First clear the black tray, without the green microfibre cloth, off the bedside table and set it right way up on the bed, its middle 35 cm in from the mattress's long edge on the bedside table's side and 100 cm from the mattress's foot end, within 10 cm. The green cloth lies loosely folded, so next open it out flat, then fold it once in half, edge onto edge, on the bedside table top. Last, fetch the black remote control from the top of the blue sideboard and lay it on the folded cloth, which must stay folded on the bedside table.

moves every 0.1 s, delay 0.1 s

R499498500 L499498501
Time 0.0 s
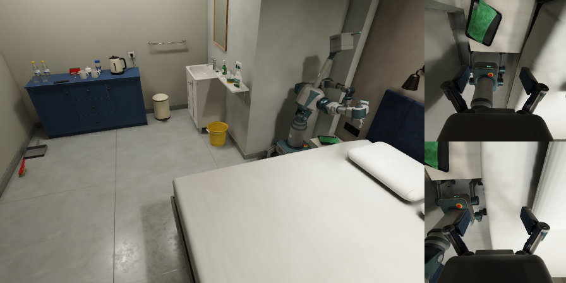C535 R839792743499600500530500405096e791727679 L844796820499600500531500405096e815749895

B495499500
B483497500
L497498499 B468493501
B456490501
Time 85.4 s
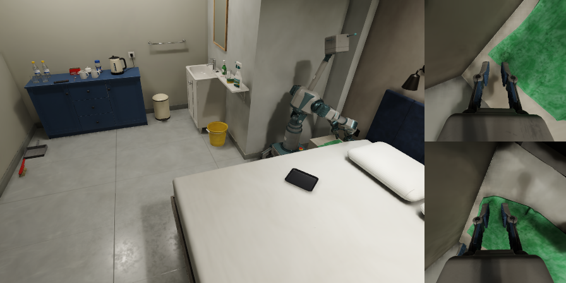C535 R883895805541589520444542429024e829792743 L870896847545589507454530416024e794793876

R477487489492486502504 L477487490498498504504
R475495488491484503500 L474495489498498504500
R475496488491484503500 L474496489498498505500
R475496488492484503500e500497488 L475496489498498505500
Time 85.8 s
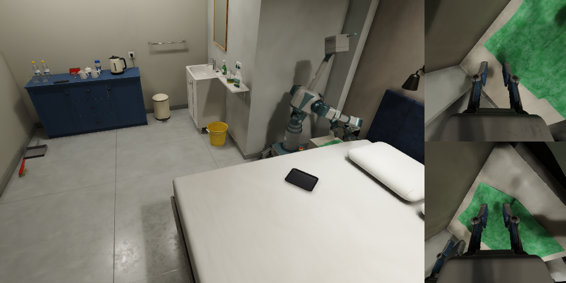C535 R875888801535592518458533416030e832783736 L861889843541591507455526415030e794787884

R475496488492484502505e499500487 L475496488498498504505e500497503
R475497488491484502500e500498491 L475497488498498504500e500497503
R476496489491484502503e500497493 L476496489498498505503e499499503
R476496489492484503500e500496494 L475496489498498505500e498500503
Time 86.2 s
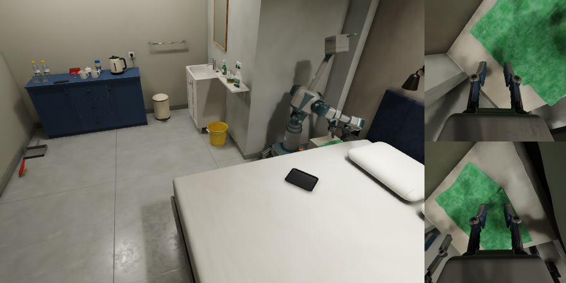C535 R863887795528595514482519403037e832781728 L849888838534594505456520412037e793785887

R475496489492484503500e499498494 L475496489498497504500e498501502
R476496488491484502500e498501493 L475497489498497504500e498501502
R476496489491484502505e498503493 L475497489498498504505e499502502
R476496489492484502500 L475497489498498505500e499502502
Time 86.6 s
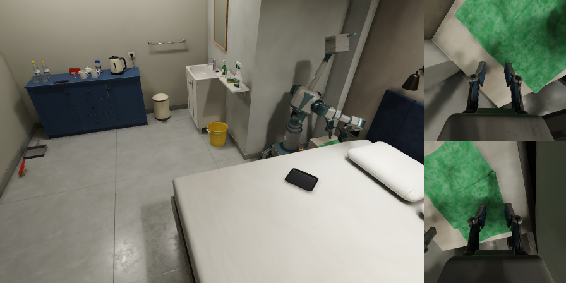C535 R853886790523597508507506400040e832780724 L838886833528596503459515410040e792785889

R476496489492484502500 L476496488498498505500e499502501
R476496489491484502500e500499499 L475496488498498504500e498502501
R476496489491485503505e497504496 L475496489498498504505e498502501
R476496488491485503500e498503497 L475497489498498504500e498503500
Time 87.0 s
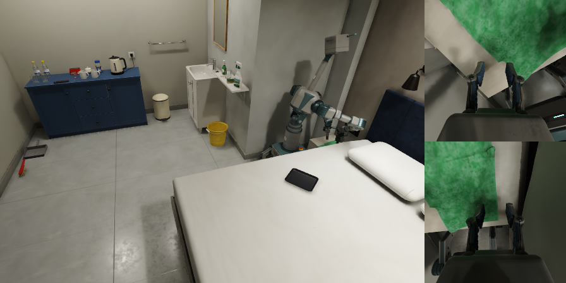C535 R842885785519598500531494405045e831779722 L828885828522598501461510409045e792785890

R477496489492484502500e499502498 L476496489498498504500e499503500
R476496489492484502500e498506497 L475496489498498504500e499504500
R476496489491485502505e497507497 L476496489498498504505e498504500
R477496489492485502500e498505500 L476497489498498504500e498504499
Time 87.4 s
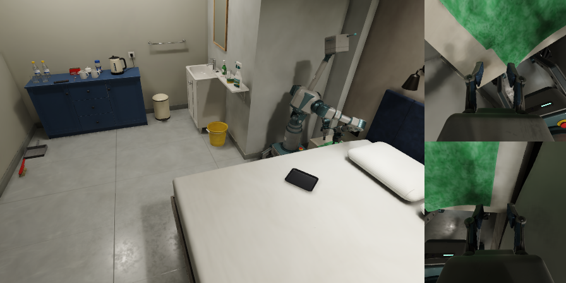C535 R832884780517598492553485416050e830781720 L817884823516599499463505407050e791787890

R479496490492486502500e498505500 L477497490498498504500
R483497492494489501500 L482497492498499504500
R488497495496492501500 L488497495499499503500
R494498497 L493498498
